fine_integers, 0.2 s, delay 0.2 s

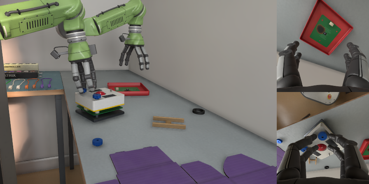R 306 97 92, 19 6 -98, -30 95 0, 30, tips 18 -23 146, 18 23 147, -18 21 146, -18 -21 146. L 367 454 126, 0 0 -100, -85 53 0, 126, tips 18 73 147, 18 -73 147, -18 -73 147, -18 73 147. Base. Camera 632 -545 270, -22 94 -26, 97 24 4
30603,9718,9179,-4451,29080,388,2988,1848,-2290,14614,1842,2298,14658,-1842,2085,14626,-1842,-2098,14617,36713,45351,12649,-15286,27437,-40,12610,1817,7341,14656,1842,-7258,14692,-1842,-7253,14665,-1842,7275,14688,0,0,0

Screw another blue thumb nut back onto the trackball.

29494,10774,9244,-17648,23904,1830,2845,1848,-2287,14618,1842,2273,14660,-1842,2160,14623,-1842,-2134,14606,36692,45333,12683,-15283,27427,-24,12610,1820,7332,14660,1842,-7235,14706,-1842,-7235,14678,-1842,7294,14694,-2,7,2
